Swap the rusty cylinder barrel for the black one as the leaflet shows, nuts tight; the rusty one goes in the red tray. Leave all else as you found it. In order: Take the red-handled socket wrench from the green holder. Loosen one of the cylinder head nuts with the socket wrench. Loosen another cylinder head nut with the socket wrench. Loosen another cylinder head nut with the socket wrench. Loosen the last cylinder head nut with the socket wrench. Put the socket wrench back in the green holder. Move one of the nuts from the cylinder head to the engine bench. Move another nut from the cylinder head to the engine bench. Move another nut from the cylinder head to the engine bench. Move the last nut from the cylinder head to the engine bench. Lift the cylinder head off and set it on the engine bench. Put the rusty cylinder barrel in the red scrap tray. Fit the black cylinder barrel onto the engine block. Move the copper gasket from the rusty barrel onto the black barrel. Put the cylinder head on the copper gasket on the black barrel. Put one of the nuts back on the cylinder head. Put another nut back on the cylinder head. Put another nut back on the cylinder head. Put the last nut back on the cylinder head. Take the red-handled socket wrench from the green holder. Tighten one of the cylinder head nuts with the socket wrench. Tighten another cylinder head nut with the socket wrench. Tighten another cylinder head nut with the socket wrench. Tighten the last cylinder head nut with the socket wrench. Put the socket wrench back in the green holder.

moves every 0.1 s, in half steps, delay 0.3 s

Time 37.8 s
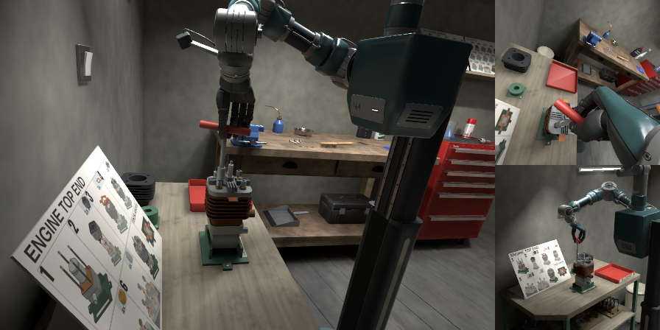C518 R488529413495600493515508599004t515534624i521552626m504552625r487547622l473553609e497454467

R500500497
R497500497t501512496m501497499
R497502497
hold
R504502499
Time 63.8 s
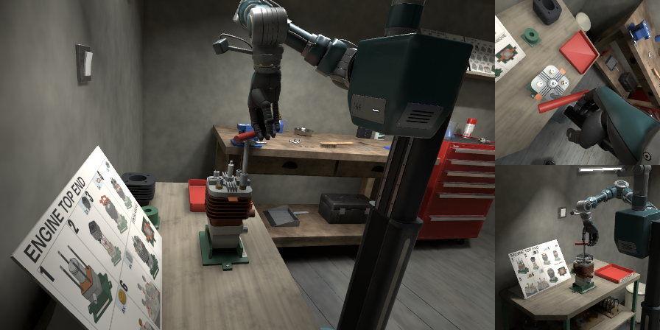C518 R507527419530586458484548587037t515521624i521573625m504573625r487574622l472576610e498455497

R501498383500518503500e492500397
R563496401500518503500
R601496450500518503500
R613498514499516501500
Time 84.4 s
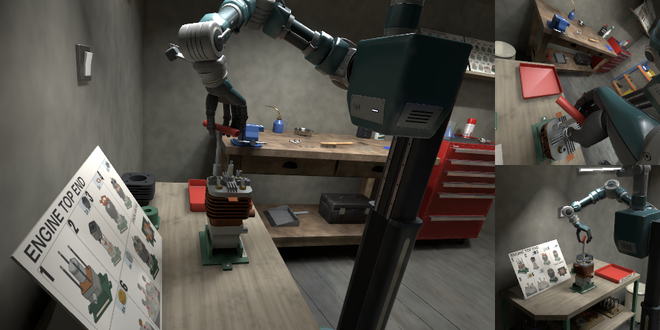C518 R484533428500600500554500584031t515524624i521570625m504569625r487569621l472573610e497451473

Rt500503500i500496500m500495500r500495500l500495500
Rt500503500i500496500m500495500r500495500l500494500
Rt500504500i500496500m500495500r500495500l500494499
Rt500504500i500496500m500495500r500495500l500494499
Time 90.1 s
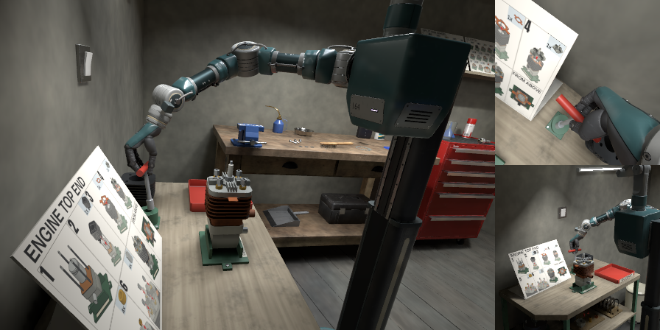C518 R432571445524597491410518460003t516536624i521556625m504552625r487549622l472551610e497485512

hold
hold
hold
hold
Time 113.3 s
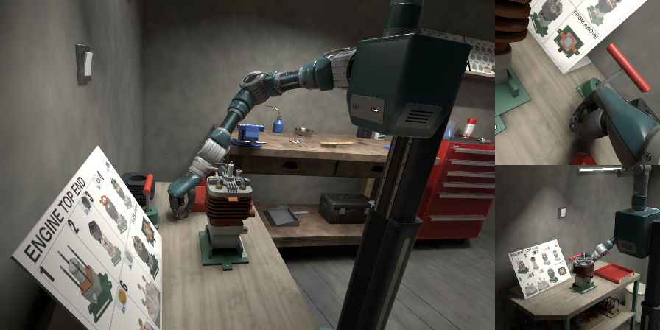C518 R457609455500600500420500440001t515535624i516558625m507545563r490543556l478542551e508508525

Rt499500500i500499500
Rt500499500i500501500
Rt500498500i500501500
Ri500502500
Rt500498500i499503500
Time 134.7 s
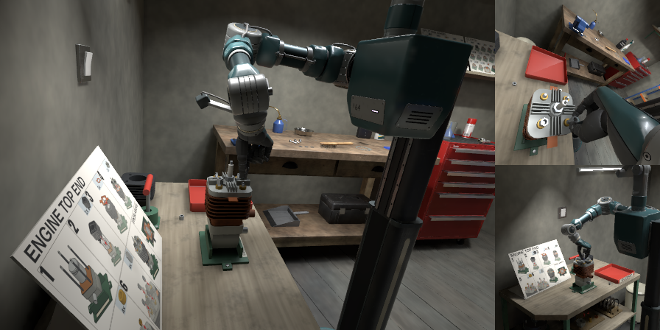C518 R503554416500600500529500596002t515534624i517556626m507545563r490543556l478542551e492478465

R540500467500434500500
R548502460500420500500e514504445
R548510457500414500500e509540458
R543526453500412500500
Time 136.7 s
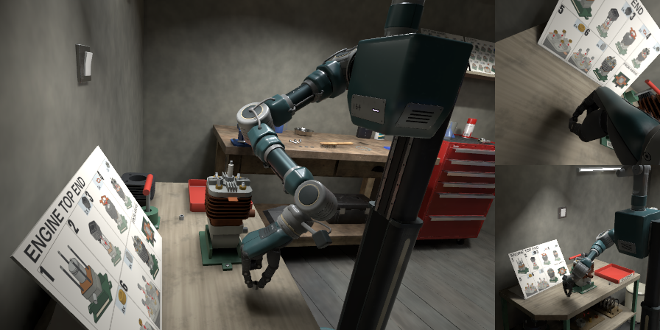C518 R514604379500600501401500489001t517534624i516557626m507545562r490543556l478542551e509531455

hold
R501500499
hold
Rt500510497i502488496
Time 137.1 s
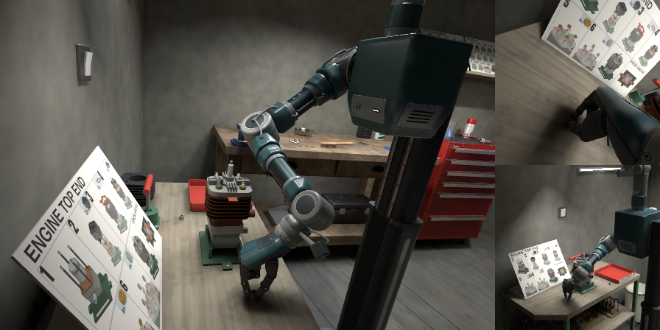C518 R514609379500600501401500488002t517534624i516557626m507545562r490543556l478542551e513536458

Rt500503499i501496499
Rt500499500i500501500
Ri500501500
Rt501498500i500502500
Rt500498500i499502500
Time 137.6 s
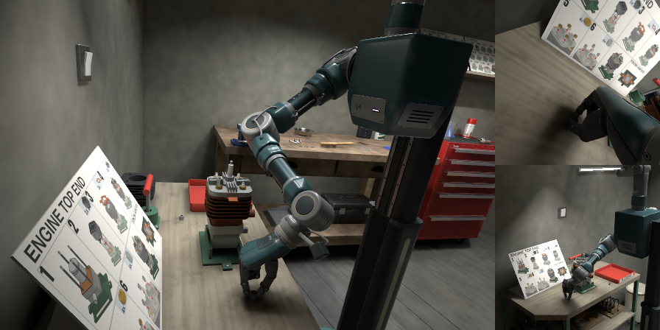C518 R514609379500600501401500488003t516533624i516558626m507545562r490543556l478542551e513536457

Rt500494500i499507499m500500502r500499501l500499501
Rt499496500r500499502
Rt499498500m500499507r500498506l501498505
Ri500501500m500499504r500499504l501499503
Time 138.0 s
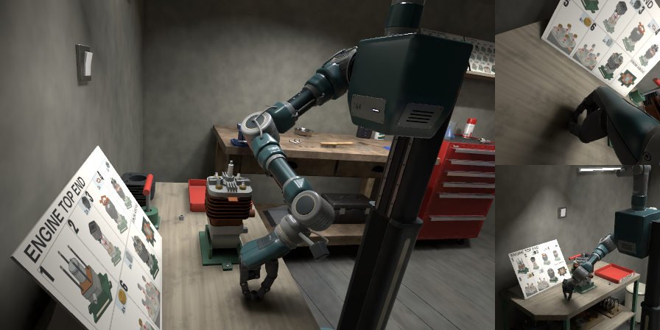C518 R514609379500600501401500488006t517531624i516560626m507545562r490543556l478542551e513536457

Rm499499507l501499506
Rm499500505r500498503
Rm500500505r500498503l500499504
Rr500499503
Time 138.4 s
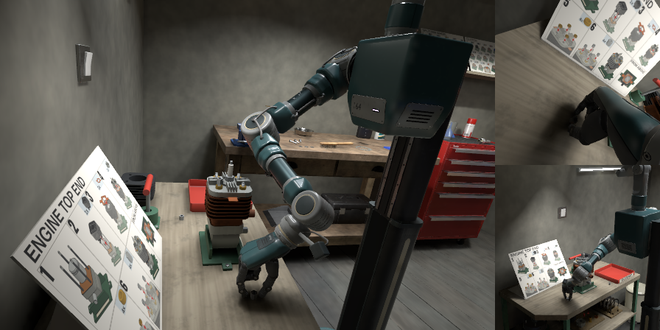C518 R514609379500600501401500488012t516528624i515566625m507544568r490541561l478540555e513536457

Rr500500502
R501498501t500499500i500501500
R501486501r500501501
R500470500500504500500r500501501
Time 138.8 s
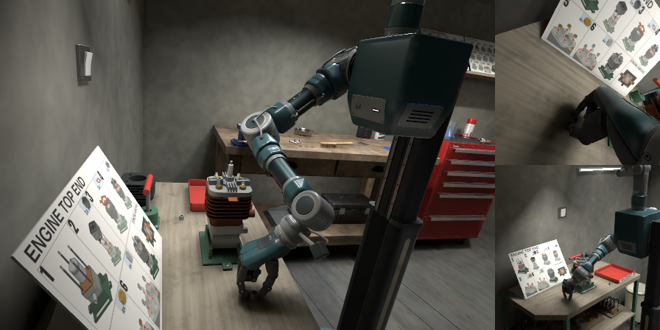C518 R514609379500600501401500488011t515528624i515565625m507543574r490539564l478539559e513536457

R497458503500514500500
R496448507500530500500e506506497
R491432514500554500500e514512489
R488418520500572500500e508498473
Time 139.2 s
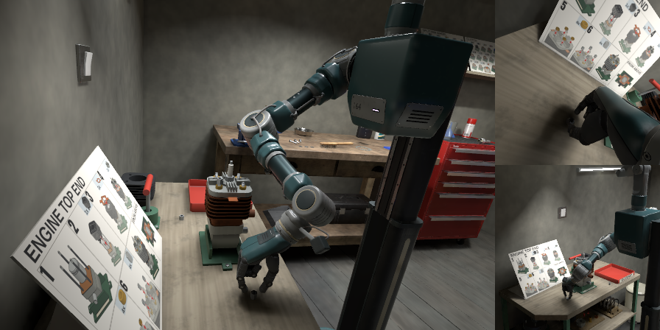C518 R513605379500600500401500490013t515527624i515566625m507543574r490540566l478539559e512535458

R484414521501578501500e487464460
R484420521501574501500e457410450
R483418522501576501500e442364445
R478406526501586501500e446342449
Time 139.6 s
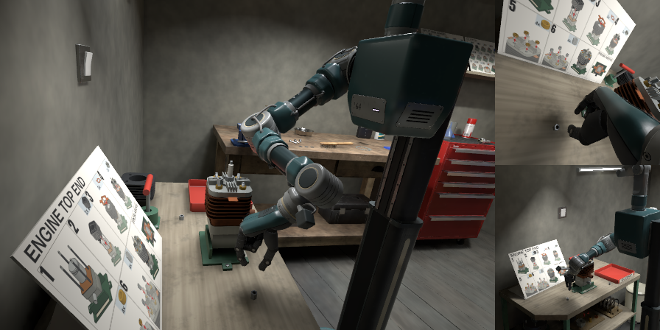C518 R511588383500600500407501537013t515527624i515566625m507543574r490540566l478539559e512534453

R478396529503596500500e463352461
R481392529501598499500e474368481
R481394529501598499500e480392500
R480402531500598500500e483410514
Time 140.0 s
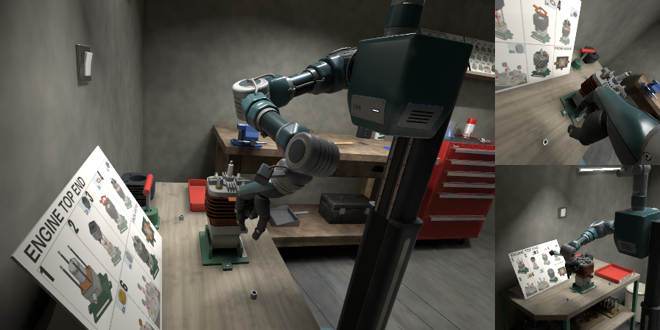C518 R506570388499600500443500582013t515527624i515566625m507543574r490540566l478539559e502505444

R478416529500598500500e484438524
R480436528500598500500e484466535
R481458529500598500500e481488546
R481478529500598500500
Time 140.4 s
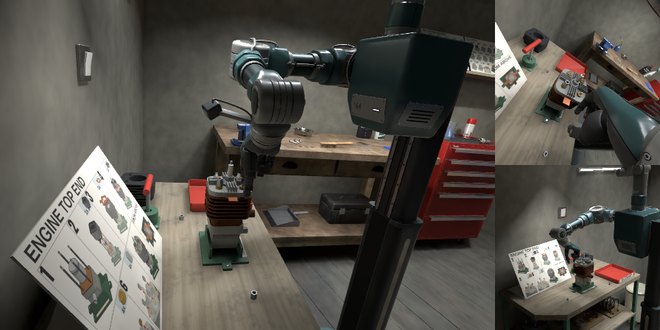C518 R502550394499600500509500600013t515527624i515566625m507543574r490540566l478539559e498486446

R481496529500598500500
R481506529500596500500
R481516529500596500500
R482520528500596500500e487476582
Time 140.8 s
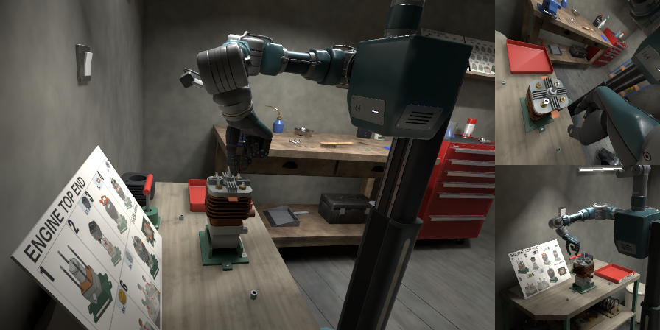C518 R498544399500600500565500576013t515527624i515566625m507543574r490540566l478539559e495485454

R482522528500596500500
R482518528500596503500
R485522528499596501500
R484518527499594501500
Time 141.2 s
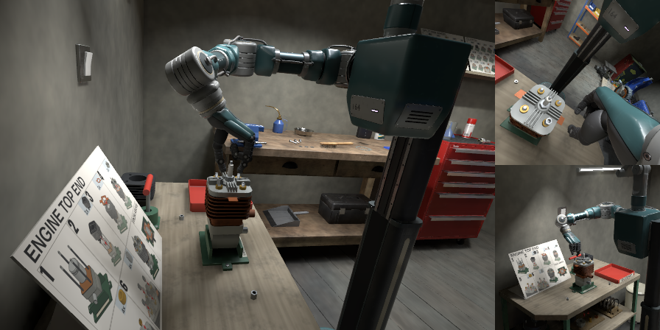C518 R493548406500600501600500509013t515527624i515566625m507543574r490540566l478539559e491484475

R484518524500582500500
R490512515500560500500
R496508507500538500500
R499502501499518501500
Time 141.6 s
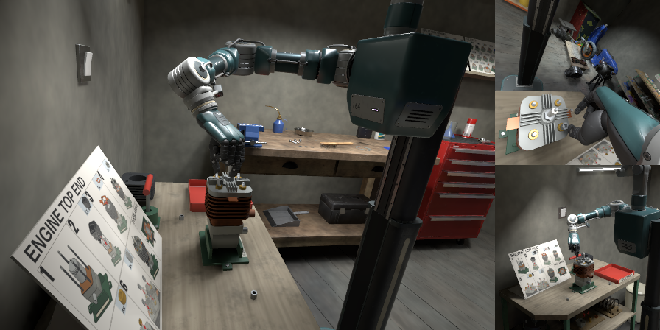C518 R489552412500600501584501446013t515527624i515566625m507543574r490540566l478539559e492485496

hold
R503498500500500500500
R504500499
R504502499
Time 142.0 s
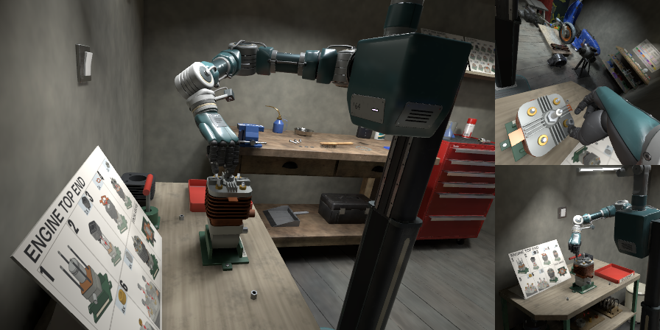C518 R488553413500600500573500432013t515527624i515566625m507543574r490540566l478539559e493485501

R503512497
R501518499
R501522499
R501518499
hold
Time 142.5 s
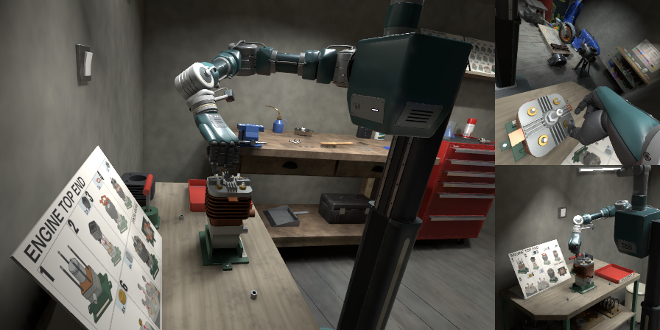C518 R488555413500600500573500432013t515527624i515566625m507543574r490540566l478539559e493486500

hold
hold
Rt500504500i500496500
Rt500505500
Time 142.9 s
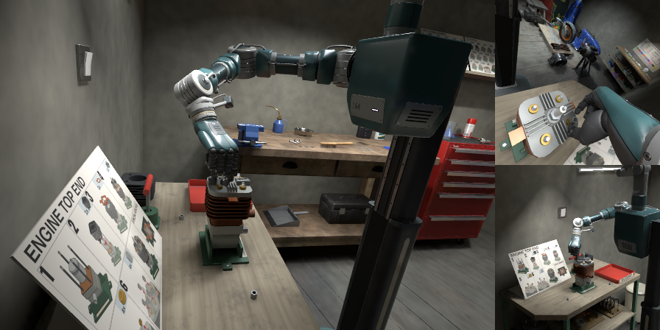C518 R488558413500600500573500432013t515527624i515566625m507543574r490540566l478539559e493487500

Ri500495500
Rt499504500i500495500
Rt499504500i500495500
Rt500499500i501495500
Ri501495500
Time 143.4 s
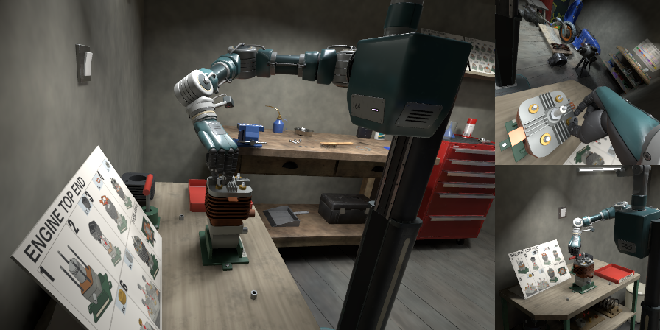C518 R488558413500600500573500432006t515531624i515562625m507543574r490540566l478539559e493487500

Rt500502499i500498499
Rt501509498i501493497m500500499r500500499l501500499
Rt501514496i502489495m500500497r500500497l501500497
Rt501516496i502487495
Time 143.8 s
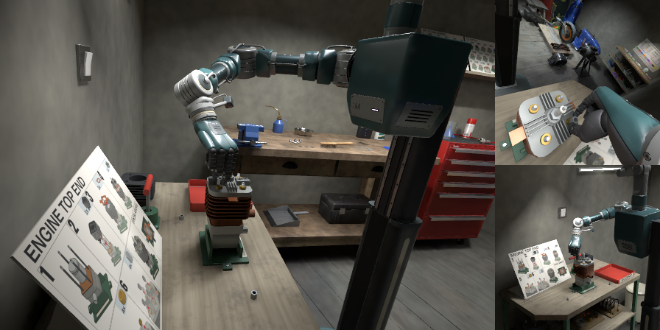C518 R488558413500600500573500432004t515531624i516558626m507543574r490540566l478539559e493487500

Rt501514496i502487495m500500497r500500497l501500497
Rm500500497r500500497l501501498
Rm500500497l501501498
Rm500500497r500500497l500500498
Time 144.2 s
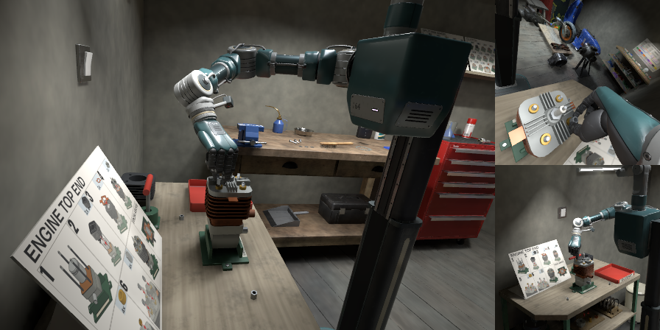C518 R488558413500600500573500432001t515534624i516557625m507544571r490540563l479539556e493487500

R503500497500492500500
R503500497500474500500m500500497r500501497l500500498
R501500499500452500500
R501500499500432500500m500500497l500501498
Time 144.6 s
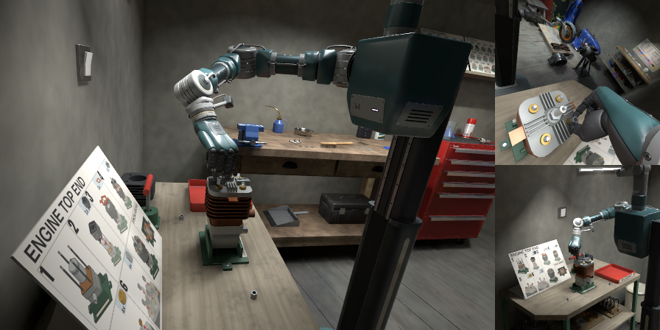C518 R488558413500600500574500433001t515534624i516557625m507544567r490540559l479539554e493488500

R501498499500420500500r499501498
R501498499501416499500
R501500499501420499500m500501498r499501499l500501499
R501500499500432500500
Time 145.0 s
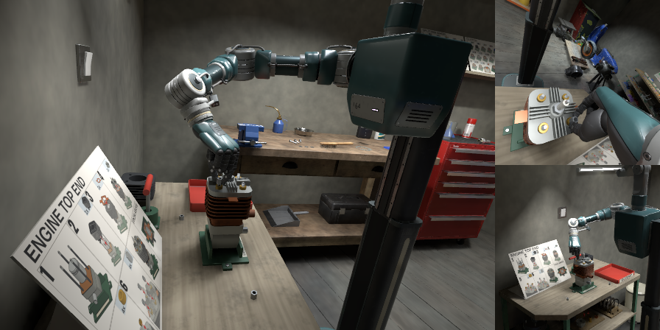C518 R488558413500600500593500464001t516534624i516557625m507544565r490541557l479540552e492489493

R503498500501450501500
R501496499501474501500
R501492499
R501488499
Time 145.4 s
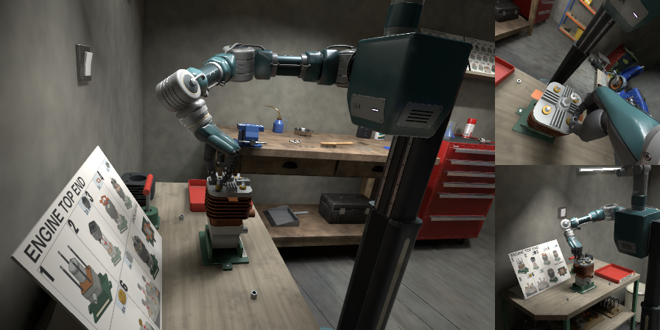C518 R488558413501600500598499520002t515534624i516557625m507545562r490542556l478541551e491489477

R501484499
R503486497
R504488499
hold
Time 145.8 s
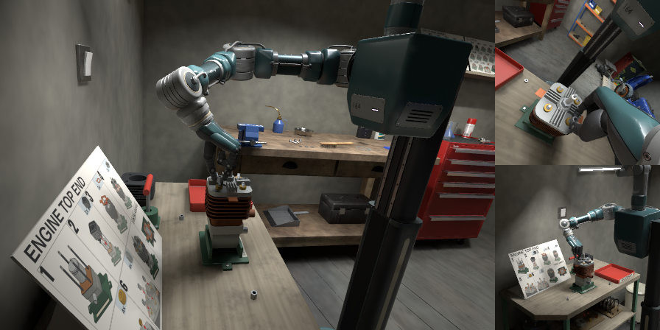C518 R488556413500600500597499523002t515534624i516557625m507545562r490542556l478541551e491489476

hold
hold
R492492500500506500500
R477482500500516500500
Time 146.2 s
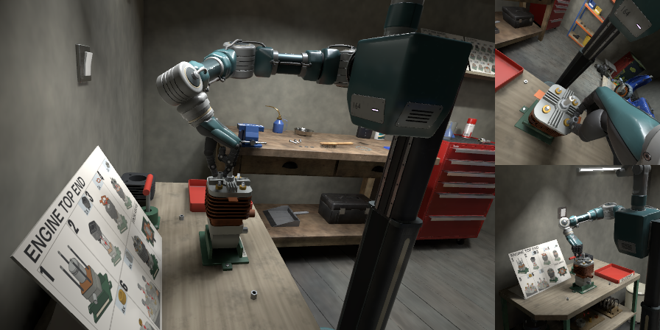C518 R488554413500600500597500523002t515534624i516557625m507545562r490542556l478541551e491487477

R453472500500534500500
R438474504500552500500
R432502513500572503500
R440538521500582503500
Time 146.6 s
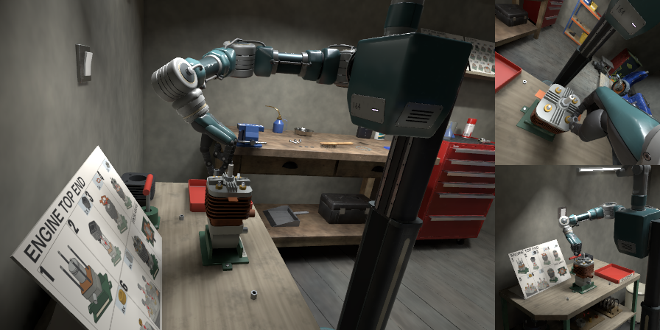C518 R485552413501600500599499515002t515534624i516557625m507545562r490542556l478541551e491487477

R461574526500580500500e504536557
R478594526500572500500
R488602525501566501500
R491602525500564503500
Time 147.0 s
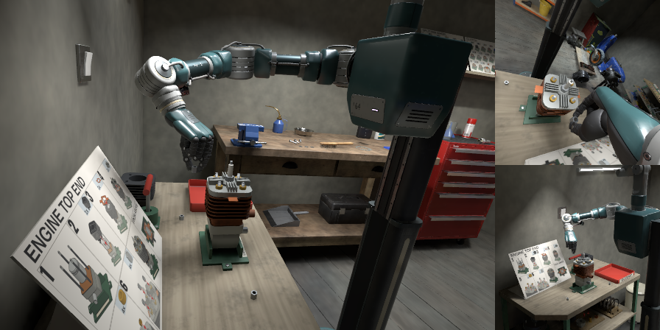C518 R470557417501600500591499458002t515534624i516557625m507545562r490542556l478541551e491490487

R491604525500564503500
R492604527499564501500
R491602525499564501500
R491596525500562503500
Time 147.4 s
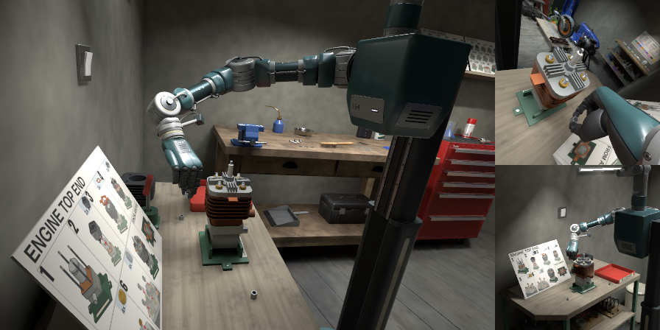C518 R467576422501600501566500425002t515534624i516557625m507545562r490542556l478541551e493497496

R494582520500550503500
R497566514500536503500
R498548507500522503500t500514495r500501500
R500536503500512500500
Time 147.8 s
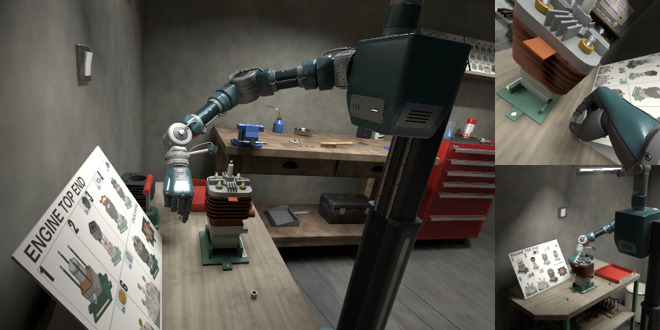C518 R464599428501600501523500403002t515534624i516557625m507545562r490542556l478541551e498509505

R503528500
R501522499
R503512497500500503500
R503504497t503514496
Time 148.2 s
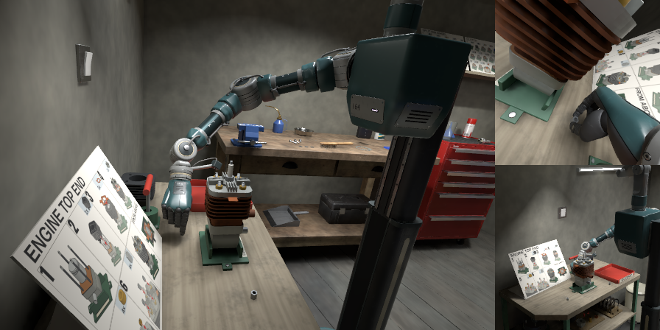C518 R463607429501600500512500401001t514534624i516557625m507545562r490543556l478541551e500512505

hold
hold
Rt501507498i501494498
Rt499500500i500500501
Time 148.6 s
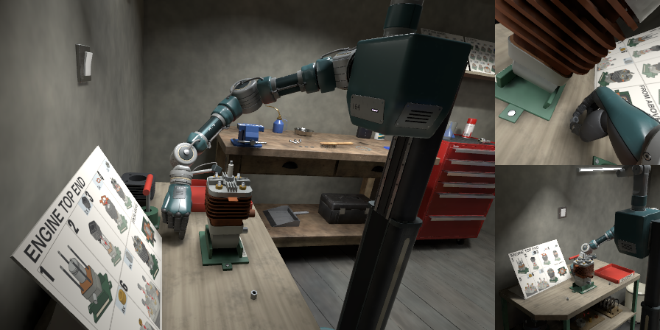C518 R464609429500600500512500401002t514534624i516557625m507545562r490543556l478541551e500515505

Rt500499500i500501500
Rt500498500i500501500
Rt500498499i500502499
Rt500498499i500503499
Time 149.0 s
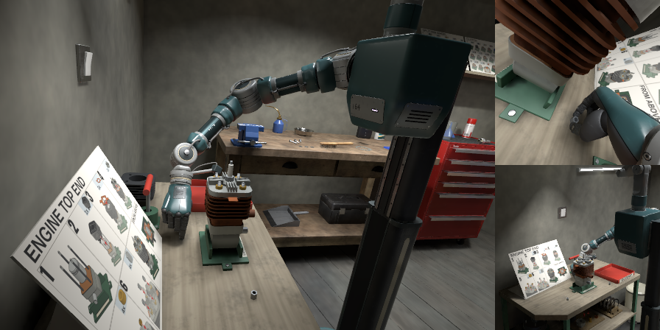C518 R464609429500600500512500401004t513533624i516558626m507545562r490543556l478541551e500515505

Rt500496500i499505500m500499504r500499502l500500502
Rt501497501r500498506l500499503
Ri499504501m499499508l501498506
Rm499500504l500499503
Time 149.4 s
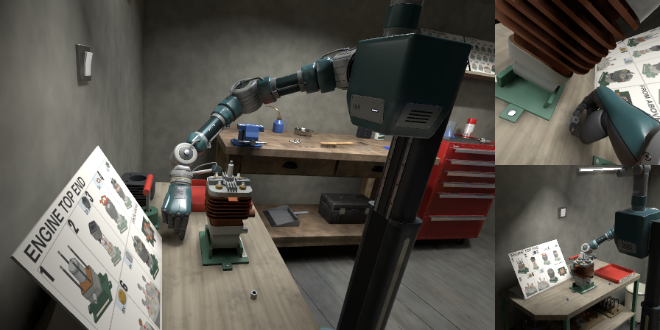C518 R464609429500600500512500401008t513530624i516561625m507545563r490542557l478541551e500515505

Rt501500500i500501500m500500503r500500502
Rm500500502r500500502l500500502
hold
Rm500500502r500500502
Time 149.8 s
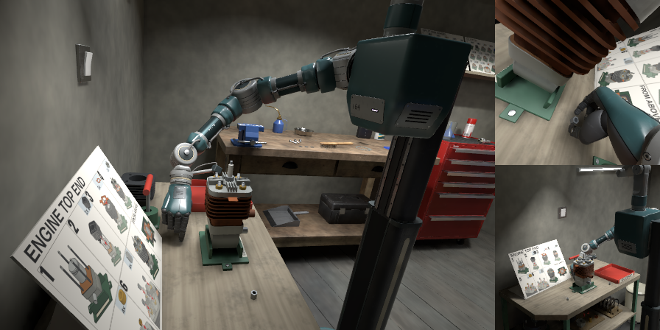C518 R464609429500600500512500401011t515528624i515566626m506543570r490541563l478540557e500515505

Rm500500502r500500502l501500502
R503494500m500500502
R503484500m500500502
R501476499
R503474497m500501501
R501480499
R503490500
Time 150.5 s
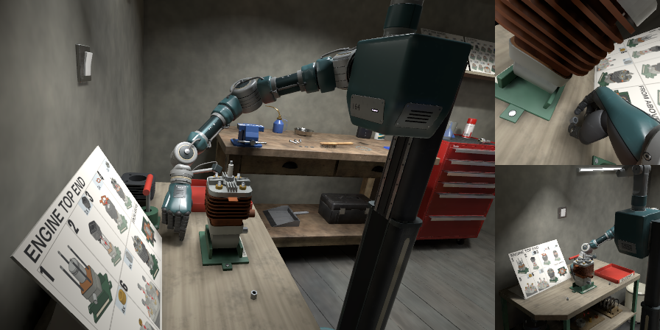C518 R464608429500600500512500401011t515528624i515566626m506543573r490541566l479539559e500514505

hold
hold
hold
Rt500499500i500502500m500500501
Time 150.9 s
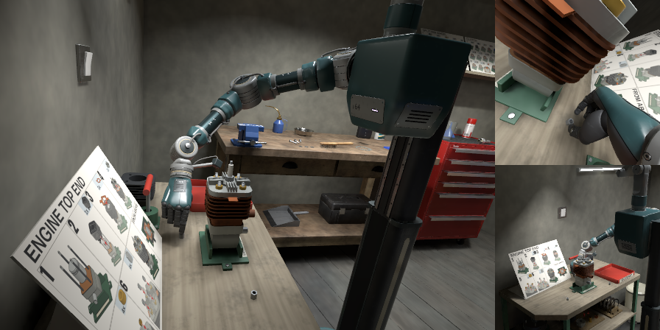C518 R463604429500600500512500401011t515528624i515566626m507544574r490541566l479540559e499511506

Rt500491502i500512502m499500509
Rt500476502i502525502m498514535
Rt500466499i505532499m497543547
Rt500469496i505525497m499557538
Ri507516497m502543516
Rt500492498m503523502
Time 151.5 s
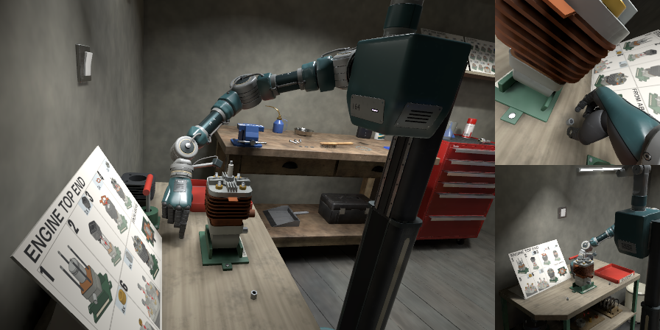C518 R464604429500600500512500401039t515513627i516584628m505548598r490541566l479540559e499511506

Rm502511500
hold
Rt500504501i500496501m500499500
R503486497500496500500t500510502i500491501m500491500
